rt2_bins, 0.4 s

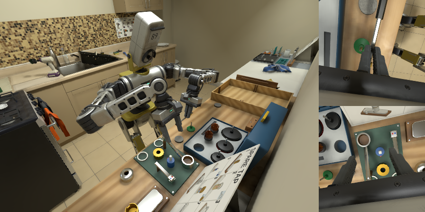R 496 -169 199, 34 4 -94, 12 -99 0, 68. L 369 63 101, 1 -26 -97, -100 -5 0, 7. Base. Camera 810 -479 622, -66 52 -55, 65 76 -6

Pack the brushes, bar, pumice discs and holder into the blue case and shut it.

0 128 128 128 128 128 128 97 181 174 130 128 128 131 255 128 128 128
